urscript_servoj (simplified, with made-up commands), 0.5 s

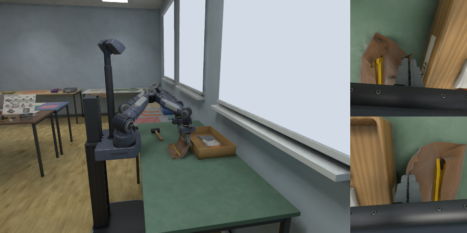R joints -52 80 -82 92 -113 -66 48, 528 -138 110, 8 1 -100, -99 -11 -8, 2. L joints 11 56 45 92 -65 67 -23, 508 72 122, 8 1 -100, 99 12 8, 2. Torso joints 596. Base. Camera 144 -1588 688, 19 95 -25, 98 -19 0
right: servoj([-0.9063, 1.3971, -1.4303, 1.6011, -1.9748, -1.1573, 0.8366])
right: rq_move(251)
left: servoj([0.1874, 0.9700, 0.7768, 1.6109, -1.1301, 1.1688, -0.4035])
left: rq_move(251)
set_torso([0.596])
set_base([0.000, 0.000, 0.0000])

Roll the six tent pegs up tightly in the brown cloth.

right: servoj([-0.8761, 1.3881, -1.4563, 1.5159, -2.0026, -1.2132, 0.9380])
right: rq_move(255)
left: servoj([0.1778, 0.9933, 0.7952, 1.4943, -1.1094, 1.2259, -0.5389])
left: rq_move(255)
set_base([0.000, 0.000, 0.0001])
